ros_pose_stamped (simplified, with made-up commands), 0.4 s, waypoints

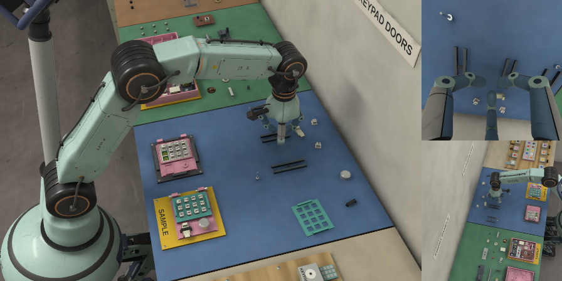R 552 51 55, -1 1 -100, 32 95 1, 22, tips 0 -19 132, 17 9 133, -16 9 133. Base. Camera 239 -706 936, 10 66 -74, 97 -22 -6
pose: {position: {x: 0.5519, y: 0.0514, z: 0.0553}, orientation: {x: -0.163, y: -0.987, z: -0.004, w: 0.003}}
gripper: {position: 0.0222}
thumb: {thumb_x: 0.0000, thumb_y: -0.0192, thumb_z: 0.1325}
index: {index_x: 0.0166, index_y: 0.0095, index_z: 0.1326}
middle: {middle_x: -0.0165, middle_y: 0.0093, middle_z: 0.1327}
base: {forward: 0.0000, left: 0.0000, turn_left: 0.000}

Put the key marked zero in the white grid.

pose: {position: {x: 0.6552, y: 0.0263, z: 0.0479}, orientation: {x: -0.215, y: -0.977, z: -0.005, w: -0.003}}
gripper: {position: 0.0219}
index: {index_x: 0.0170, index_y: 0.0092, index_z: 0.1326}
middle: {middle_x: -0.0165, middle_y: 0.0095, middle_z: 0.1327}
base: {forward: -0.0001, left: 0.0002, turn_left: 0.000}
